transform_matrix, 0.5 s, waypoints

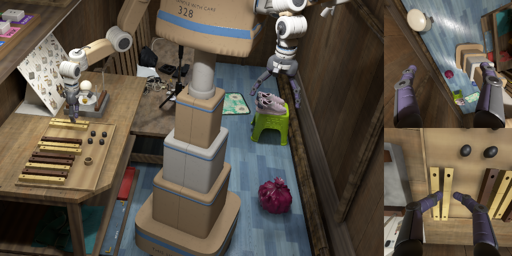R 346 -456 71, 0 0 -100, 93 38 0, 20, tips 0 -18 146, 0 18 147. L 400 394 467, 0 0 -100, 0 -100 0, 126, tips 0 75 146, 0 -74 147. Base. Camera 1545 561 1113, -76 -29 -57, -41 91 7
right matrix: -0.378 0.926 0.001 0.346 0.926 0.378 -0.001 -0.456 -0.001 0.001 -1.000 0.071; gripper: 0.020; thumb: 0.000 -0.018 0.146; index: 0.000 0.018 0.147
left matrix: 1.000 0.000 -0.002 0.400 0.000 -1.000 -0.001 0.394 -0.002 0.001 -1.000 0.467; gripper: 0.126; thumb: 0.000 0.075 0.146; index: 0.000 -0.074 0.147
base: 0.000 0.000 0.000

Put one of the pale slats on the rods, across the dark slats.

right matrix: -0.335 0.942 -0.001 0.351 0.942 0.335 0.001 -0.453 0.002 0.000 -1.000 0.034
